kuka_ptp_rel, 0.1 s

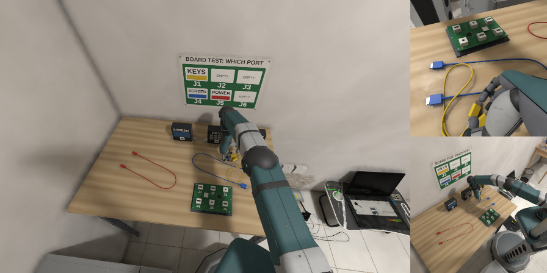R joints -47 76 39 90 -102, 474 393 39, 28 -56 -78, -85 23 -47, 19, tips 17 23 106, 17 71 108, 7 43 74. Torso joints 686. Base. Head 38 51. Camera 0 220 783, 50 39 -77, 61 -79 0

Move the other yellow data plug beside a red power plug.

PTP_REL {A1 0.18, A2 -2.96, A3 5.25, A4 -5.45, A5 4.12}
GRIP(20.0)
